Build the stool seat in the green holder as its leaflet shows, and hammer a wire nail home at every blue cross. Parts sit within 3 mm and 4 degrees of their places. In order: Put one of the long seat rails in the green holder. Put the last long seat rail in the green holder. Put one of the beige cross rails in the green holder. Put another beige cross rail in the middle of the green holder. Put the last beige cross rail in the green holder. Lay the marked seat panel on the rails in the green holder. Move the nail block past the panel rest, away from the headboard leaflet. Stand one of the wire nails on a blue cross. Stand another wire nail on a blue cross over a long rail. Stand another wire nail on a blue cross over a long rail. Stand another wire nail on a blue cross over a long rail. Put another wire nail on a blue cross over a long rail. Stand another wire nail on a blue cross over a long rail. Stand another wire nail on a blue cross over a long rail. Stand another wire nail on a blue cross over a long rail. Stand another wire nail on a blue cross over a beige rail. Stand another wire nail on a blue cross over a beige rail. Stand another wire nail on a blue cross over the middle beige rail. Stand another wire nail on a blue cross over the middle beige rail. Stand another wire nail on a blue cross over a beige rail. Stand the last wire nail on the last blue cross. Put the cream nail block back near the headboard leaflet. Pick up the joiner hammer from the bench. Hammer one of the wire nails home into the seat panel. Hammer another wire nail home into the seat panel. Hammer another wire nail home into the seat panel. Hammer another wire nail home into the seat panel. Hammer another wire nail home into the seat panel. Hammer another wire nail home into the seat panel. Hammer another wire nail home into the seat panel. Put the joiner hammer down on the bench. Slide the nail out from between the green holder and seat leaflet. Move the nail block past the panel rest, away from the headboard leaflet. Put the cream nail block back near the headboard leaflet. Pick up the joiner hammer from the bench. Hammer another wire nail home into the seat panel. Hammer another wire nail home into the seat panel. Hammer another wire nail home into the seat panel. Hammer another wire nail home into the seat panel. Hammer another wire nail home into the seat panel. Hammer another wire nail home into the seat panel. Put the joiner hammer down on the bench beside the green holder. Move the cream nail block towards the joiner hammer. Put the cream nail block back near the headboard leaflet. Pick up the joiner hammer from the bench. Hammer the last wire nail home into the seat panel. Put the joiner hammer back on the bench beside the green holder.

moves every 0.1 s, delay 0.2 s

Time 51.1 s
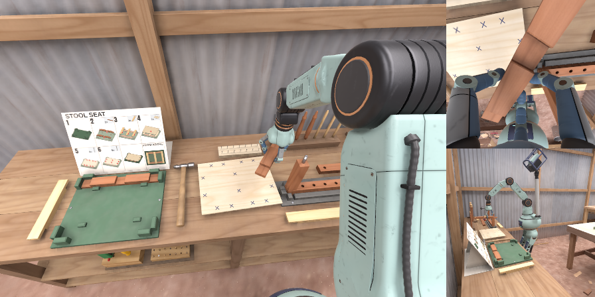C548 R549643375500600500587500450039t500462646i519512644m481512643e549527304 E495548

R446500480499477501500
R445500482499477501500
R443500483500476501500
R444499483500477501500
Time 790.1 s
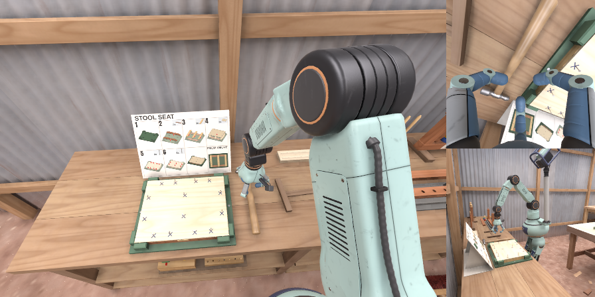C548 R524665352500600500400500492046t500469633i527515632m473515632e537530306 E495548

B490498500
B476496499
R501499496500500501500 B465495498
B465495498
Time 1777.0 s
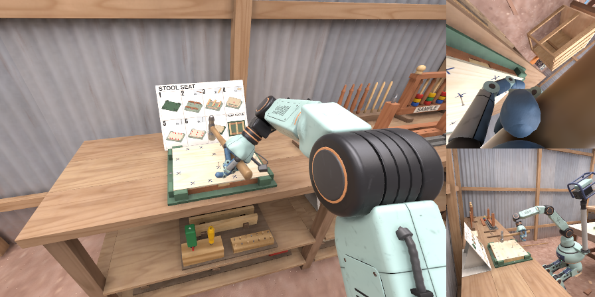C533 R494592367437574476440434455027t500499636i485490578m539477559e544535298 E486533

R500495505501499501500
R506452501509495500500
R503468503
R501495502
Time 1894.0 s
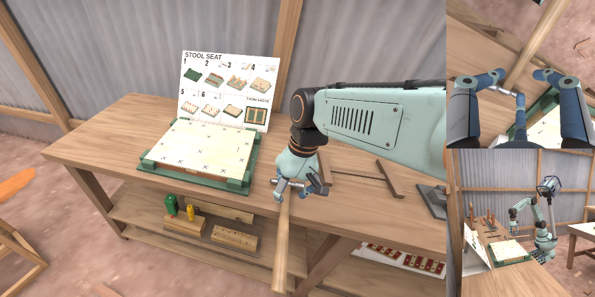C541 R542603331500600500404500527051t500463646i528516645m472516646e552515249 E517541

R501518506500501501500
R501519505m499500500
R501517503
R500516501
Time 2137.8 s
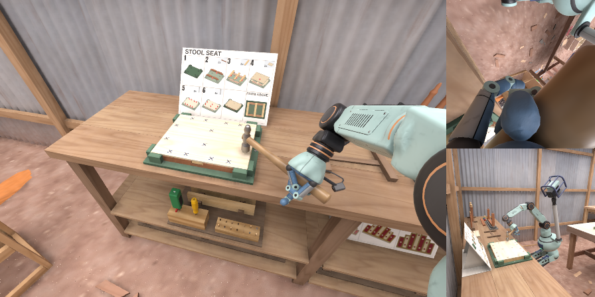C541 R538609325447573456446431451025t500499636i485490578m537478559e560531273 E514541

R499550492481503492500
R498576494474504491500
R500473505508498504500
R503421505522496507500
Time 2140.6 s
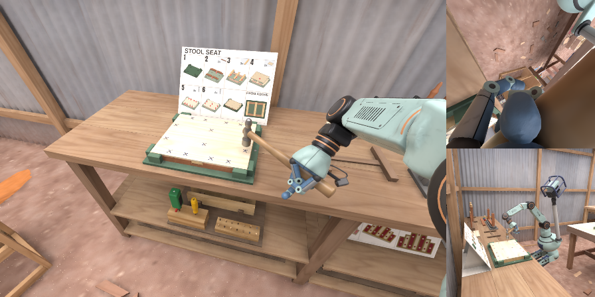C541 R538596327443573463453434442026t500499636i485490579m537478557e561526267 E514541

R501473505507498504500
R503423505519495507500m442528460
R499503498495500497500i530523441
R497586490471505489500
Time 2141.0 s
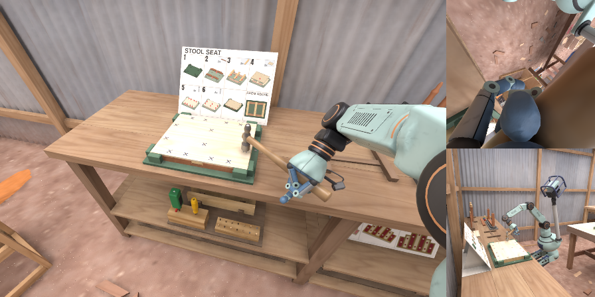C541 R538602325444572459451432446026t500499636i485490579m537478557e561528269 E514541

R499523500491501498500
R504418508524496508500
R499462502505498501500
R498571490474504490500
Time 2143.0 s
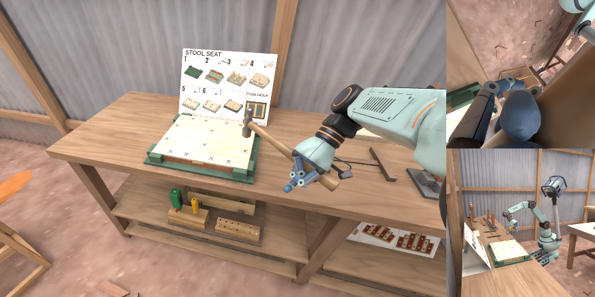C541 R538597327444574462451434443026t500499636i485490579m538478558e561530273 E514541

R499501498495500498500
R497585491471505489500
R499522500492501498500
R504419508524496508500
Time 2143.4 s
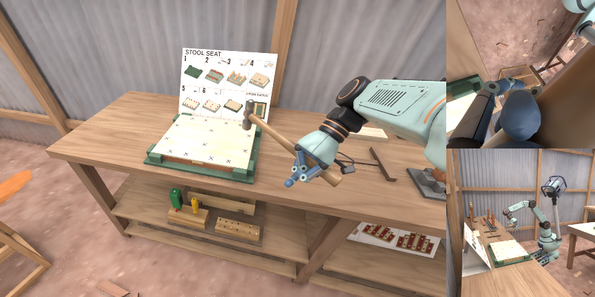C541 R538598327445573461451433444026t500499636i485489579m538478558e561528270 E514541

R500462501506497501500
R498572490474504490500
R498562496479504493500
R502447508516497507500i530524442
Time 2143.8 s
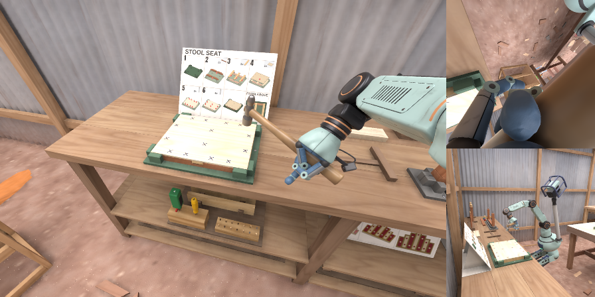C541 R539594327444575464452436440026t500499636i485489579m538478558e560526268 E514541

R502431504515496505500
R499525495488501495500
R497583491472504490500
R500499503499499500500
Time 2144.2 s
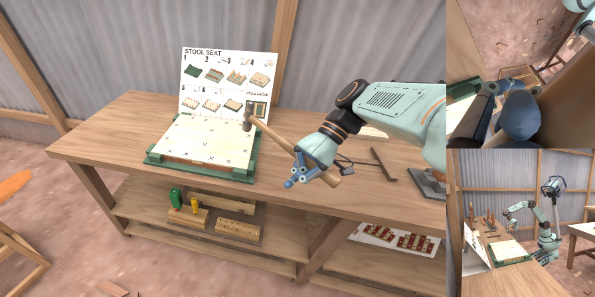C541 R539592327443574465453435440026t500499636i485489579m538478558e561525267 E514541

R504417507523496507500
R499481500500499500500
R497582489471505489500
R498543498485502495500
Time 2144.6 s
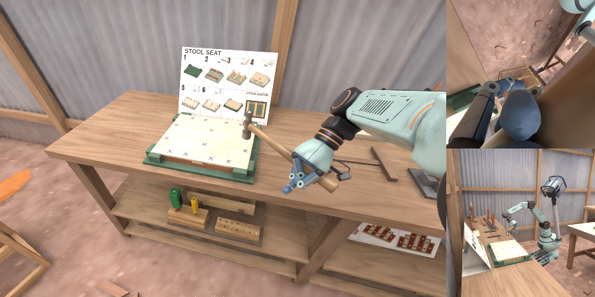C541 R539593327443574465453435440027t500499636i485490579m538478558e561525266 E514541

R503428509522496508500
R501445503511497503500
R499550492481503492500
R498576493474504491500
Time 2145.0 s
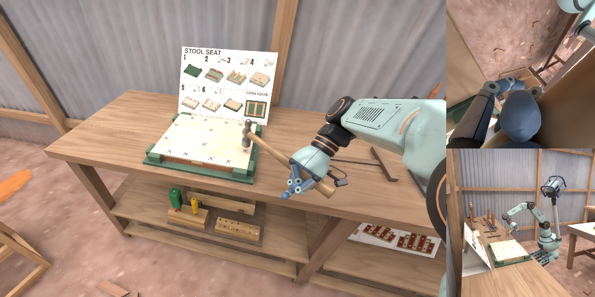C541 R538596326443573463453434442027t500499636i485489579m538478558e561526267 E514541

R500474505507498504500
R503422505520495506500
R500502498495500497500
R497589490470506489500
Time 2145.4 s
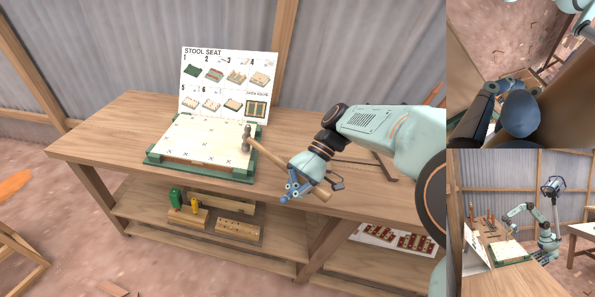C541 R538602325444572459451431446027t500499636i485489579m538478558e561528269 E514541

R498544500485503496500
R504460507510499503500
R501457506505497502500
R501484503500499500500
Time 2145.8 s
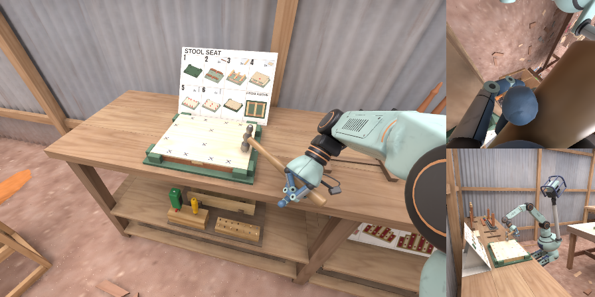C541 R538610325444571457449430451026t500499636i485490579m539478560e561531273 E514541

R500502500497500499500
R500504500498500500500
R500502500
hold
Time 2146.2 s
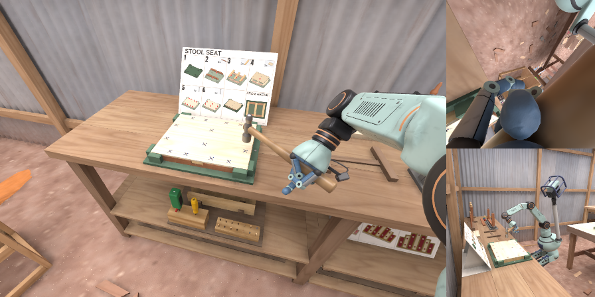C541 R538600327444572458450431448027t500499636i485490579m538478559e561530271 E514541

hold
hold
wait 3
R501465502513498505500
R501447502519496507500
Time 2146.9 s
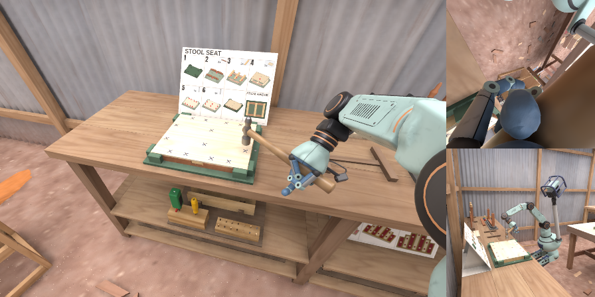C541 R538601327445571456450429450027t500499636i485490579m538478559e561531272 E514541

R499516493497501498500
R496599487471506489500
R498547497487502496500
R504429508523496508500
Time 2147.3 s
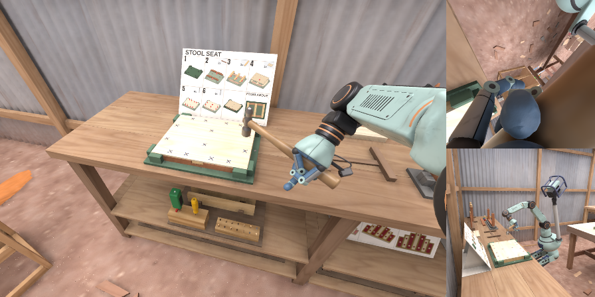C541 R538602326445571455449430450027t500499636i485490579m538478559e561528270 E514541

R500446502511497503500
R498552492480503491500
R497576494474504491500
R501472505508498504500
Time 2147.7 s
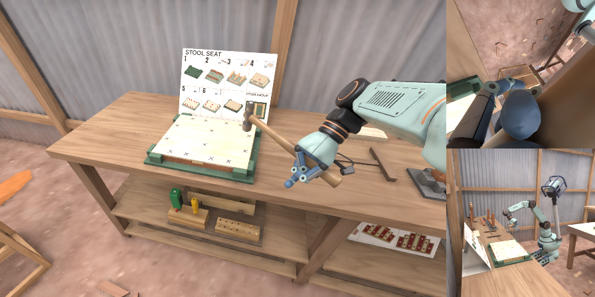C541 R538597327444573461451433444027t500499636i485490578m539478559e561526268 E514541

R503423504519495506500
R499501498494500497500
R497586491470505489500
R499523500491501498500
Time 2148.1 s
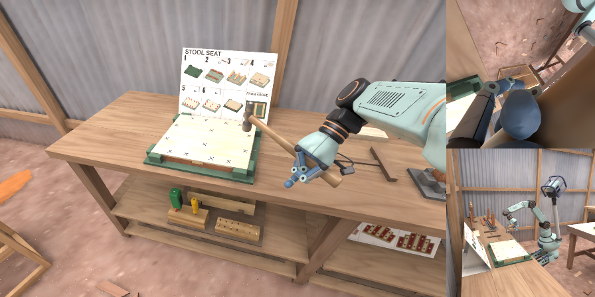C541 R538592327443574464454435440027t500499636i485490578m539478559e561526267 E514541

R504418508523496508500i530524442
R499461502505497501500
R498571490474504489500
R498562495479503493500
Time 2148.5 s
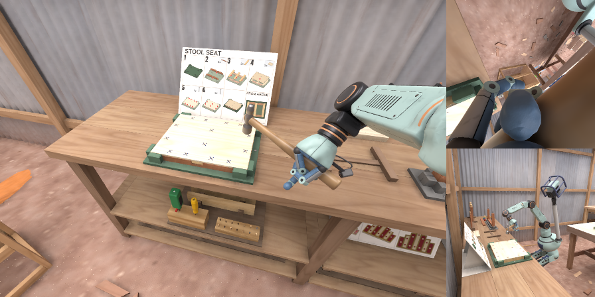C541 R538591328442574465454435439027t500499636i485490578m539478559e561526268 E514541

R502448508515497506500
R502432504514496505500m441529459
R498525495488501495500
R497582491472504490500
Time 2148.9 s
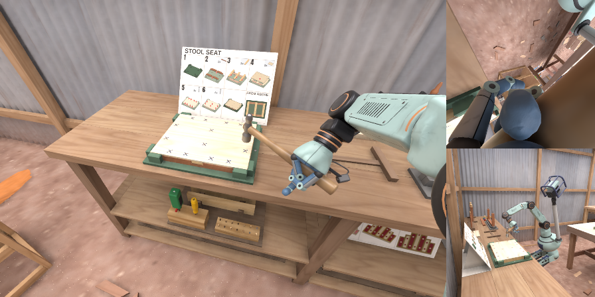C541 R538594327443573463453434442027t500499636i485489578m539477559e561528270 E514541

R500497503500499501500
R504419507522496507500
R499480500499499499500
R497581489471505489500
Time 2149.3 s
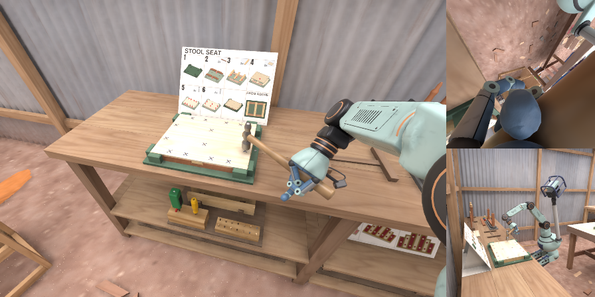C541 R538599326443572461453432444027t500499636i485489579m539477559e561530271 E514541

R498543498485502495500
R504429509521496507500
R501445502510496503500
R498551492480503492500
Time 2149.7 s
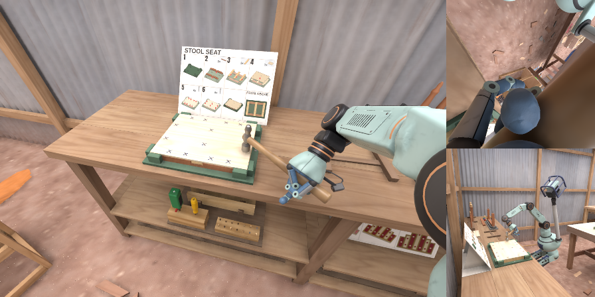C541 R538604325444571458451431448027t500499637i485489579m539477558e561531272 E514541

R497575494474504491500
R501472505508498504500i530524442
R503423505518496506500
R500503498494500497500
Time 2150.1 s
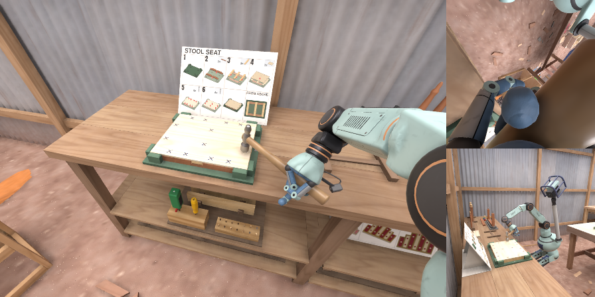C541 R538608325445570456450429450027t500499637i485489579m539477560e561532274 E514541

R497585490471505489500
R498522500492501498500
R504419508523496508500m441530457
R500461502505497501500
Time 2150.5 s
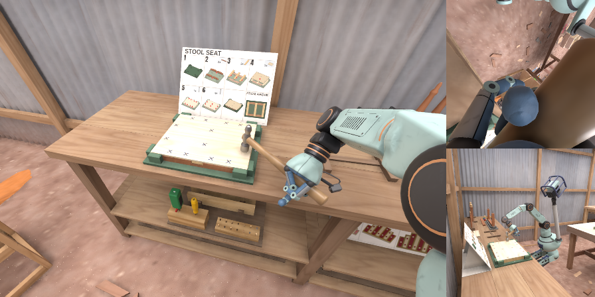C541 R537611325445569454449428453027t500499637i485490578m540477563e561533275 E514541

R498572490474504489500
R498562495479504493500
R502446507515497507500
R502431504514496505500i530524442
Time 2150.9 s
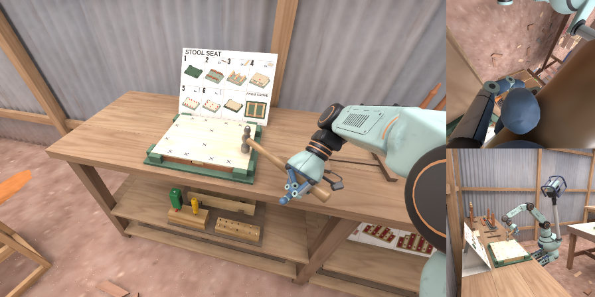C541 R537611325445569453448428454028t500499637i485490578m540477564e561532274 E514541

R499527495488501494500
R498582491473504489500
R500499503499500501500
R504418507521496508500
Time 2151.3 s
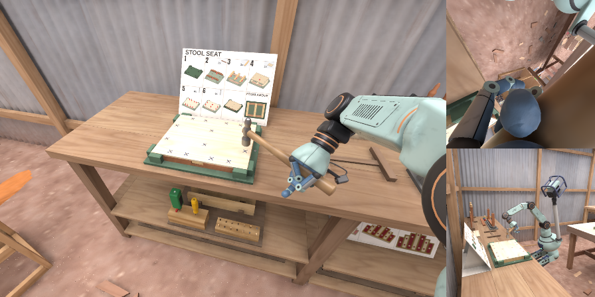C541 R538601326445572457450431448027t500499636i485490579m539477559e561530272 E514541

R499481500499499499500
R497581489471505488500
R498542498485502495500
R504428509522496508500
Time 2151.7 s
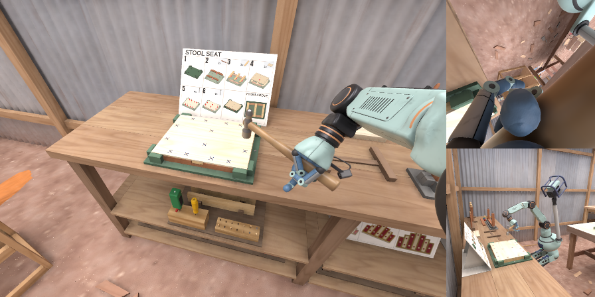C541 R538603326445571456449430450027t500499636i485489579m539477559e561527270 E514541

R501445503510497504500
R498550492480503492500
R497585493472505490500
R500505504498500500500
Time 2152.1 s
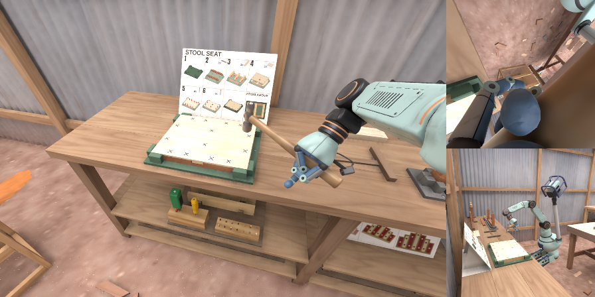C541 R538597327444572460452432445027t500499636i485489578m539477560e561526268 E514541

R503454505508498502500
R501467506502499501500
R501493502
R500504500497500499500
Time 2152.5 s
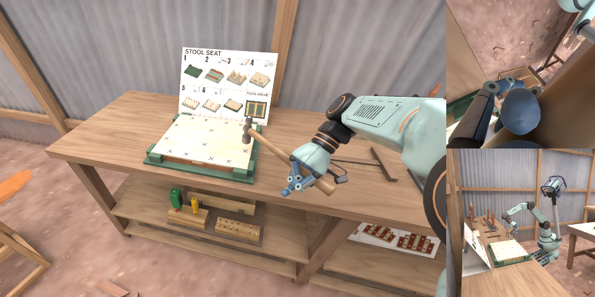C541 R538600327444572459451431446027t500499636i485489579m539477560e561529271 E514541

R500503499
hold
hold
hold
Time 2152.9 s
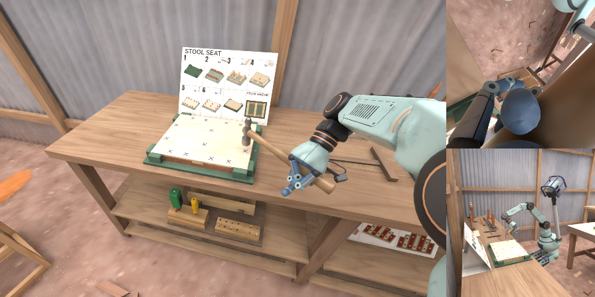C541 R538601327445570455450429450027t500499636i485489579m539477560e561531273 E514541

Ri530524442
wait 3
R501465503513498505500
R500447503519496508500
R498515494498500499500
R496598488472506489500
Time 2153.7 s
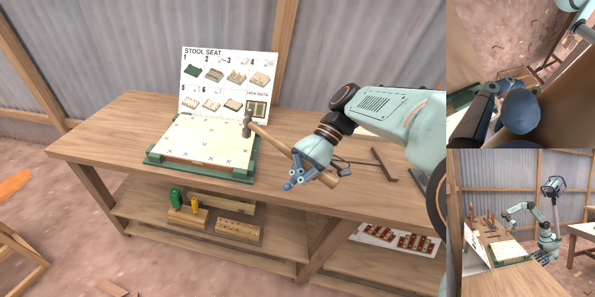C541 R538592328443572461454432443027t500499636i485489579m539477560e561529270 E514541

R498545497487503496500
R504429507522496508500
R501445503511496503500
R498550493481503492500
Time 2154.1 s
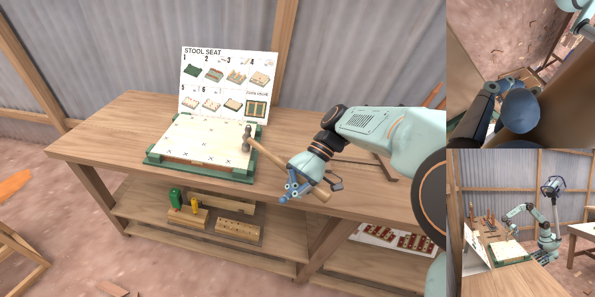C541 R538604325443570457451429449027t500499637i485489579m539477559e561532273 E514541

R497575494475504491500
R501472505508498504500
R503423504519496506500
R499502497495500497500
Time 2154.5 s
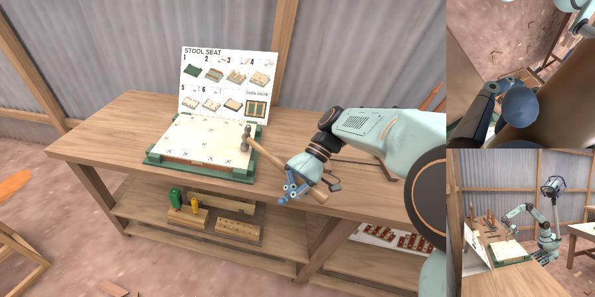C541 R537608325444570455450429451027t500499637i485490579m540477560e561533274 E514541

R497585491471505489500
R499523501491501498500
R505418508523496508500
R500461501505498501500
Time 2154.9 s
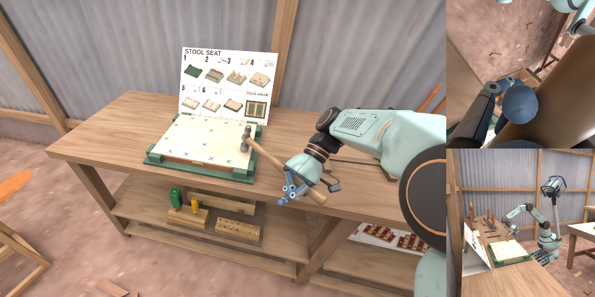C541 R537611325444569454450428453028t500499637i485490578m540476563e561534275 E514541

R497570490474504490500
R497562496479503493500
R502448508516497506500
R502431503515496505500
